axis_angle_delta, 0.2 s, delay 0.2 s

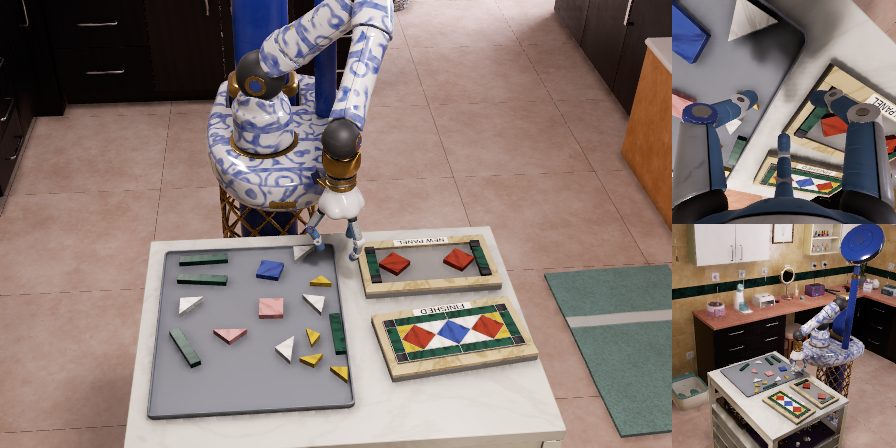R 404 155 898, 0 1 -100, -1 100 1, 67, tips 0 -42 147, 36 21 147, -36 21 147. Base. Camera 1767 33 2001, -79 6 -61, 7 100 1

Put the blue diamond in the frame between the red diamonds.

position: 0.0 -11.3 -2.1; rotation: -0.68 0.04 -0.73 1.4; gripper: 6.8; thumb: 0.0 0.0 0.0; index: 0.1 0.1 0.0; middle: 0.0 0.0 0.0
base: 0.0 0.0 0.0
